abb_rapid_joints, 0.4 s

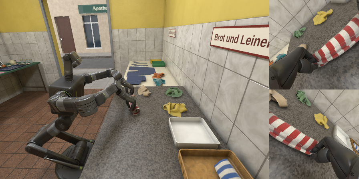R joints 119 38 -101 111 -112 73 -105, 544 -110 42, 0 0 -100, 100 4 0, 0, tips 14 40 125, 22 50 126, 5 50 125, -13 47 121, -27 48 110. L joints 101 39 -79 113 59 -89 72, 535 116 42, 0 0 -100, -100 0 0, 0, tips 16 -39 125, 22 -50 126, 6 -49 126, -12 -47 122, -28 -49 109. Torso joints 168. Base. Camera 564 -1005 604, 1 91 -41, 100 -3 -3
T_ROB_R: MoveAbsJ [118.8,37.7,-101.1,110.5,-112.2,73.4,-104.7], vmax, fine, tool0;
T_ROB_R: g_MoveTo 0.0;
T_ROB_R: Set_thumb [13.9,39.9,124.8];
T_ROB_R: Set_index [21.6,50.0,125.6];
T_ROB_R: Set_middle [5.4,50.2,125.4];
T_ROB_R: Set_ring [-12.8,47.3,121.4];
T_ROB_R: Set_little [-27.1,48.5,109.6];
T_ROB_L: MoveAbsJ [101.2,38.6,-79.4,113.0,59.1,-89.1,72.1], vmax, fine, tool0;
T_ROB_L: g_MoveTo 0.0;
T_ROB_L: Set_thumb [15.6,-39.5,125.1];
T_ROB_L: Set_index [22.1,-50.4,125.7];
T_ROB_L: Set_middle [5.6,-48.6,125.9];
T_ROB_L: Set_ring [-12.1,-47.4,122.0];
T_ROB_L: Set_little [-27.8,-49.4,109.3];
Set_torso [168.4];
Set_base [0.0,0.0,0.0];

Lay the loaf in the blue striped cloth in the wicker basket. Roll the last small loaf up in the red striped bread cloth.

T_ROB_R: MoveAbsJ [118.7,38.1,-102.5,112.5,-113.3,72.8,-102.7], vmax, fine, tool0;
T_ROB_R: g_MoveTo 0.2;
T_ROB_R: Set_thumb [19.2,76.6,105.3];
T_ROB_R: Set_index [18.4,27.9,114.6];
T_ROB_R: Set_middle [5.0,39.6,119.4];
T_ROB_R: Set_ring [-12.8,48.1,121.9];
T_ROB_L: MoveAbsJ [100.2,39.3,-79.9,114.9,58.2,-89.1,73.4], vmax, fine, tool0;
T_ROB_L: Set_thumb [19.7,-76.2,104.7];
T_ROB_L: Set_index [18.3,-29.0,114.9];
T_ROB_L: Set_middle [4.7,-37.5,119.0];
T_ROB_L: Set_ring [-12.1,-47.3,122.0];
T_ROB_L: Set_little [-27.7,-49.9,109.3];
Set_base [0.0,-0.1,0.0];
